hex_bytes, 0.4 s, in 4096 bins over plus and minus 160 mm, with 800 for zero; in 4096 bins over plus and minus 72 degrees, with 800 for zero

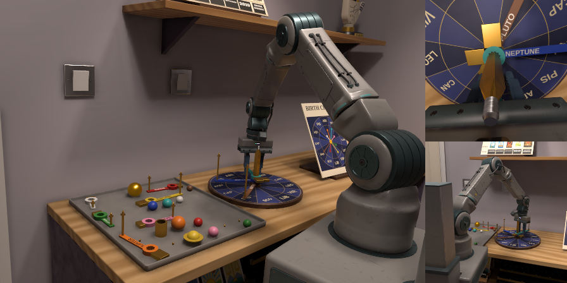R 163 370 1195, -1 100 0, -98 -1 -19, 34. Base. Camera 423, 1 22 98, 100 -6 0

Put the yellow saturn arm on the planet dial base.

8A295D44D8008006F4B02800800800
